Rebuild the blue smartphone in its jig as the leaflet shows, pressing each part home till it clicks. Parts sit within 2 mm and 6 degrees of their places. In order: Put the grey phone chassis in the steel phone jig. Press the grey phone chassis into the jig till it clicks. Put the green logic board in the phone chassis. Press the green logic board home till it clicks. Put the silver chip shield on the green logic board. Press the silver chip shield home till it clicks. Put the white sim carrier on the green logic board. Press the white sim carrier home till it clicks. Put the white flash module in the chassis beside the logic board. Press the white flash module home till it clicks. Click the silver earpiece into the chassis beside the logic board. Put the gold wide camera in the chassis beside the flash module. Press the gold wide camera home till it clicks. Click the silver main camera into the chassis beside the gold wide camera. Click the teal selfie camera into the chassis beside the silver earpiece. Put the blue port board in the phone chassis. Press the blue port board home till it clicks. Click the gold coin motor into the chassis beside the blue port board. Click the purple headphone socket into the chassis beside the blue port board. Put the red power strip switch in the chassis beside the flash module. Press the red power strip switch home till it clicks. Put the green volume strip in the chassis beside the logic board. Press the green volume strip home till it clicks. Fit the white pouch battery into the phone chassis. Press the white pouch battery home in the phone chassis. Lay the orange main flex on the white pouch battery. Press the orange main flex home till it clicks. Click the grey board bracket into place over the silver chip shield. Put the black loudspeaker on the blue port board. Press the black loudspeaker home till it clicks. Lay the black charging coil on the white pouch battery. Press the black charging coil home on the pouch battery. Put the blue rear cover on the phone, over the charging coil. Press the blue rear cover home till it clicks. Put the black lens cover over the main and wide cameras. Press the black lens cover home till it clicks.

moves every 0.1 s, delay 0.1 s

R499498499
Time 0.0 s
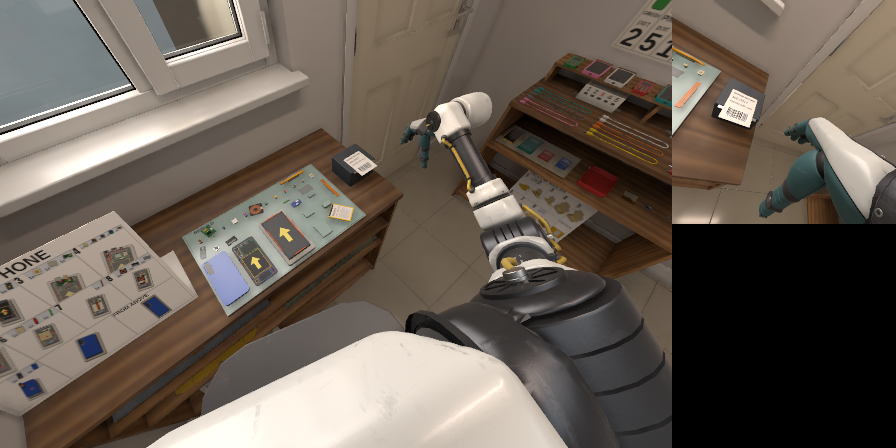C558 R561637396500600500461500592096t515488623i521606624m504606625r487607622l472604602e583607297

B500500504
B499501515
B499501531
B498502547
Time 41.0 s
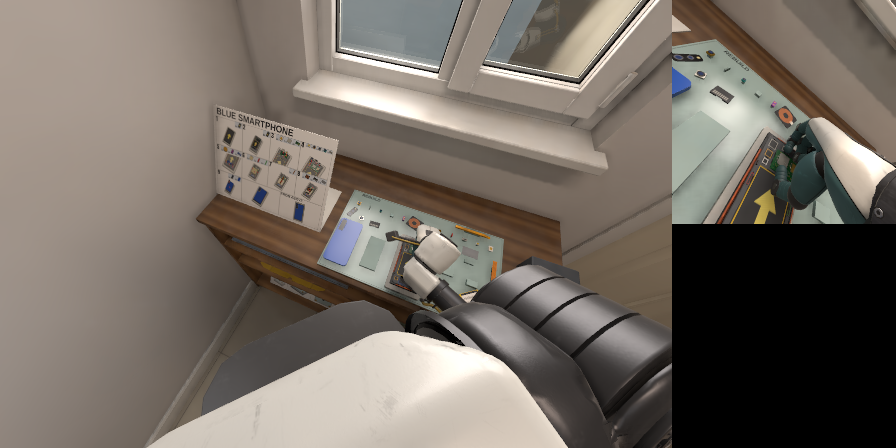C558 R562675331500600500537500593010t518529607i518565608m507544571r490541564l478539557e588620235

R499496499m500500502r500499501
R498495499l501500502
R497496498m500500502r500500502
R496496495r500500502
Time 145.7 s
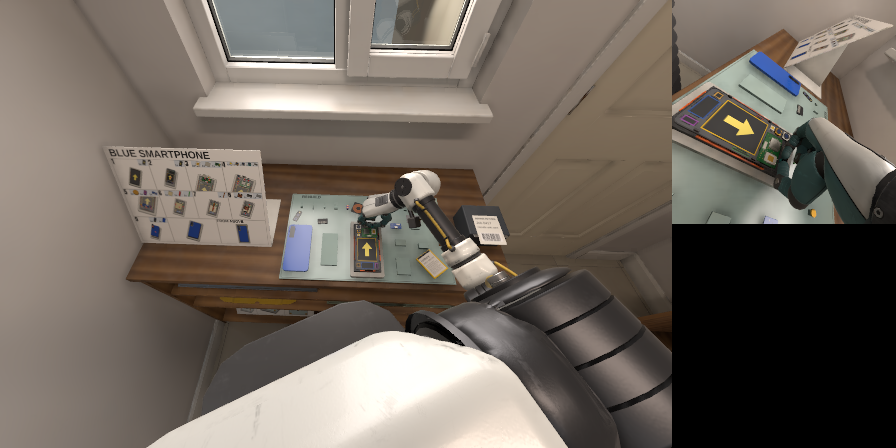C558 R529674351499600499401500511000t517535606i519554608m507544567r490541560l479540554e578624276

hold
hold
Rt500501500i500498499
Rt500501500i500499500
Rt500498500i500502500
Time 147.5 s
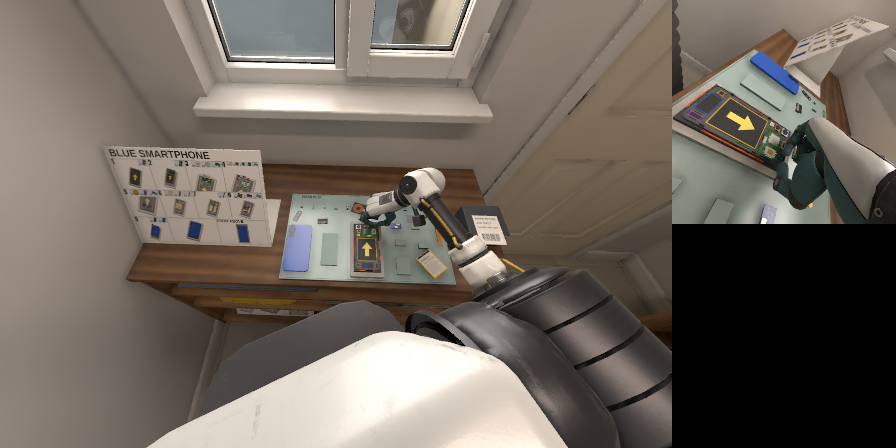C558 R533673351500600499401500511003t517534606i518560608m507544570r490540564l479539558e581621276

Rm500500502
Rm500500501r500500501
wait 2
R500499498
R500500496501500500500
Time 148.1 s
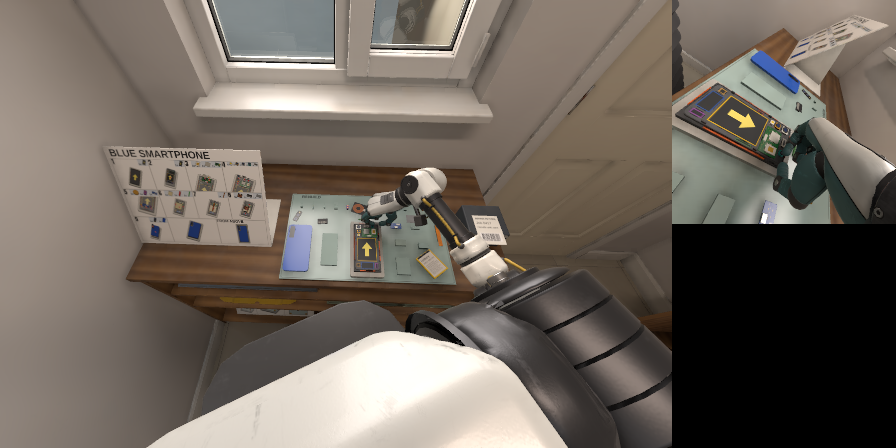C558 R533673351500600499401500511003t517534606i518560608m506543574r490540566l478539559e582621276

R500500496501498500500
R499500498500497500500
R499500500500496500500
R499501501500496500500
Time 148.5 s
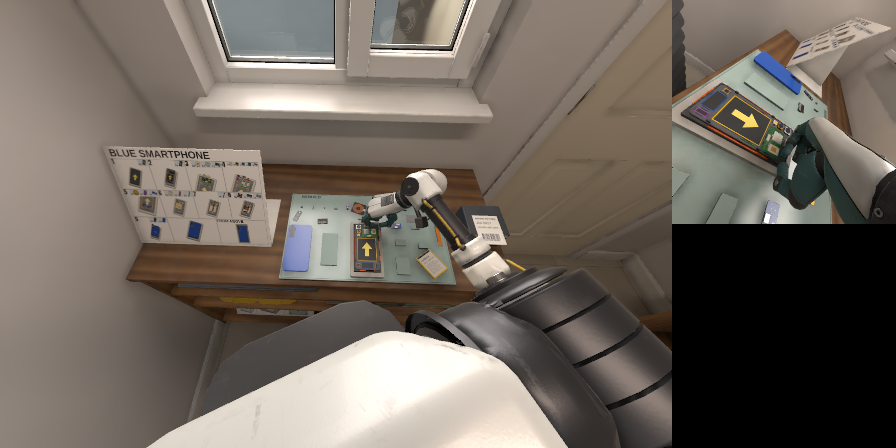C558 R533673351500600500400500509003t517534606i518560608m506543574r490540566l478539559e581621276

R499501500
R499501500
hold
hold
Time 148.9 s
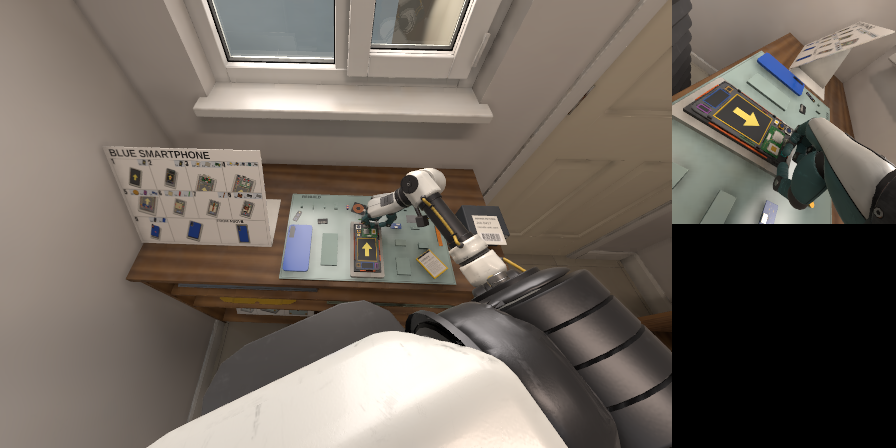C558 R533674351500600500400500506003t517534606i518560608m506543574r490540566l478539559e581621277

hold
R503496500t500488500i498514499
R508491501500499501500t499485501i497519499
R518490503t499488500i497518498
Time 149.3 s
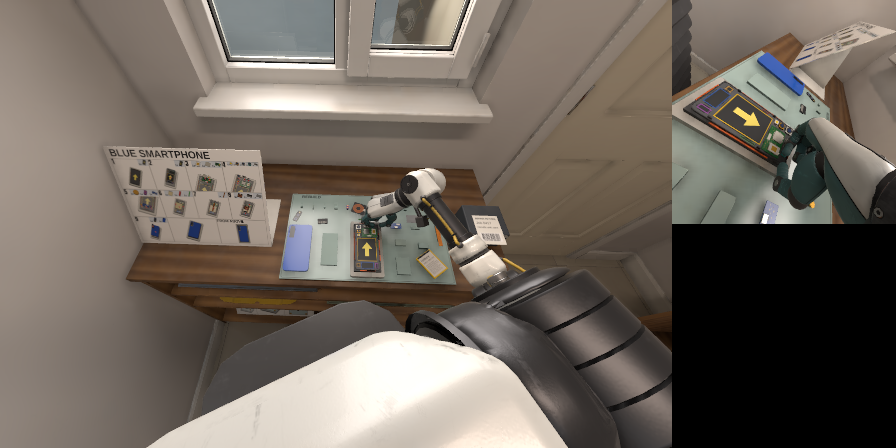C558 R534673351500600500400500506012t517528606i517567608m506544574r490540566l478539559e583620277

R526493505500499502500i499505500
R532500506500499503500t500498500i500498501
R531504506500498503500t500499500
R525509504500498502500
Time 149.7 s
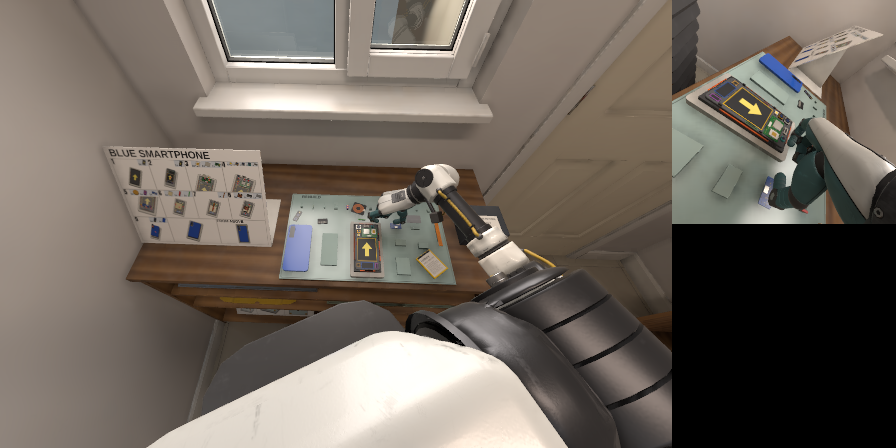C558 R544672353497600500400497504026t516519607i516576608m506544574r490540566l478539559e591613279

R516511503500499502500
R508510501
R502505500
R500501500
